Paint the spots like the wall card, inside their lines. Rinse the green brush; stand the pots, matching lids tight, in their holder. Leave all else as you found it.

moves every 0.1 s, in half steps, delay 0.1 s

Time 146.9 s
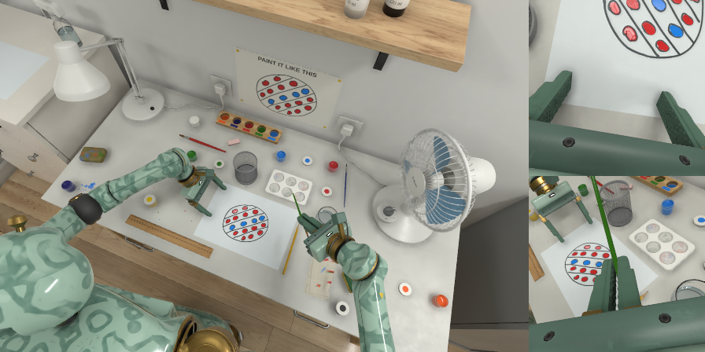C562 R535688319454550574585501552004e549662204 L465734349551583478461500408096e374703329

hold
hold
R498500500500500500500
R500500500
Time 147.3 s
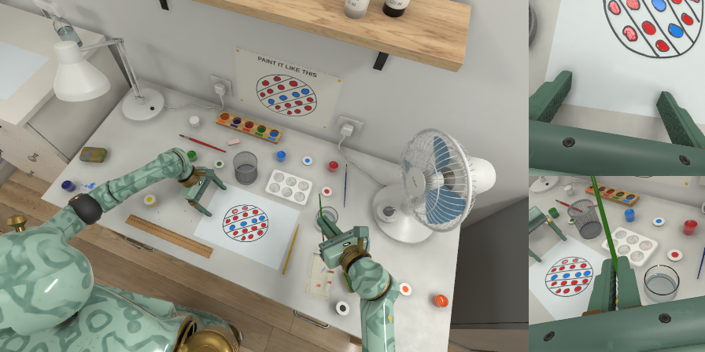C562 R541686318463547580591500542004e548662202 L465734349551583478461500408096e374703329

hold
hold
hold
hold
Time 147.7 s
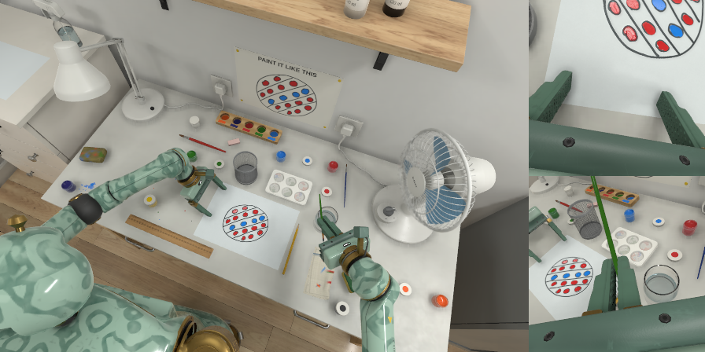C562 R541686318463547580591501542004e548662202 L465734349551583478461500408096e374703329

hold
hold
hold
hold
